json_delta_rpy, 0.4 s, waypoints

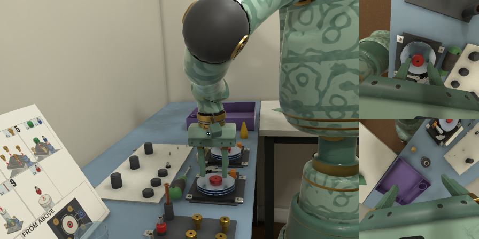R 434 -88 295, -1 2 -100, 15 99 2, 110. L 198 332 52, 0 0 -100, 89 45 0, 43. Base. Camera -216 918 380, 64 -73 -25, -76 -64 -7

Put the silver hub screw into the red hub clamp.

{"right": {"position": {"x": 0.3, "y": -0.1, "z": -0.1}}, "left": {"position": {"x": 72.0, "y": -15.8, "z": 11.5}, "rotation": {"roll": 0.0, "pitch": 0.0, "yaw": 23.7}}, "base": {"forward": 0.0, "left": -0.1, "turn_left": 0.0}}
